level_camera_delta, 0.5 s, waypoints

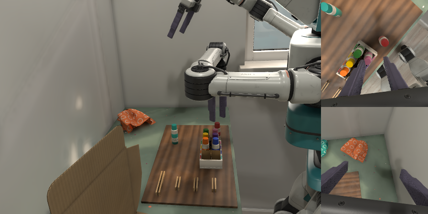R 62 190 1372, -45 87 22, 44 0 90, 128. L 191 480 1056, 1 100 -1, 81 0 59, 44. Base. Camera 631, -3 37 93, 100 7 0

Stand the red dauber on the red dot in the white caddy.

R500500500 L510526546501500500500 B500500500
